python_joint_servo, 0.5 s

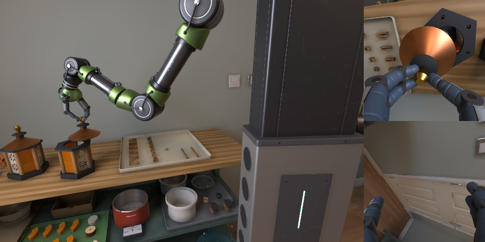R joints 6 -15 138 0 -105 0, 476 -258 247, 84 -8 -54, 53 -5 84, 126, tips 0 -75 146, 12 74 147, -12 74 147. L joints 72 28 94 -6 -88 -155, 278 765 256, 18 -10 -98, -8 99 -12, 12, tips 0 12 143, 12 -17 146, -12 -17 146. Torso joints 751. Base. Camera -594 288 487, 96 1 -29, 0 -100 -3
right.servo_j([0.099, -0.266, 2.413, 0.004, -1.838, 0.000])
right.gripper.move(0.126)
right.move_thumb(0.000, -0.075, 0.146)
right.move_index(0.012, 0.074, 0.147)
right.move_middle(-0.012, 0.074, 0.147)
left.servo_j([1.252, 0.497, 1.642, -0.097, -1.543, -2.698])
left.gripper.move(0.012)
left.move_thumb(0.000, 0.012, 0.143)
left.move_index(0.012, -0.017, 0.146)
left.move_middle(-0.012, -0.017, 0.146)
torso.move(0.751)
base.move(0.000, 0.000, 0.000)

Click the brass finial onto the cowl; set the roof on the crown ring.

right.servo_j([0.102, -0.266, 2.412, 0.004, -1.837, -0.001])
left.servo_j([1.326, 0.562, 1.501, -0.067, -1.458, -2.753])
left.gripper.move(0.000)
left.move_thumb(0.000, -0.019, 0.124)
left.move_index(0.012, 0.013, 0.131)
left.move_middle(-0.012, 0.012, 0.132)
